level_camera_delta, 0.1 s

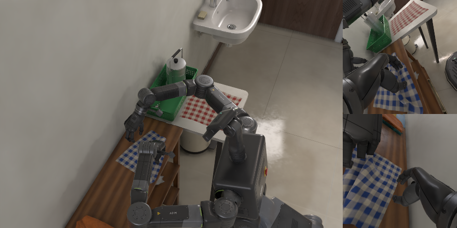R -184 1589 1250, 0 100 1, -66 1 -75, 42, tips 15 18 125, 24 75 125, 7 75 125, -9 40 66, -21 39 59. L -66 1594 1123, 0 100 0, -27 0 -96, 42, tips 15 -18 124, 23 -75 125, 6 -76 125, -10 -40 66, -21 -39 59. Base. Camera 1656, 0 75 66, 100 1 0

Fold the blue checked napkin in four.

R494509488500498500501t500500500i500500500m500500500r500500499l500500500 L498506507500502500501t500500500i500500500m500500500r500500500l500500500 B500500500
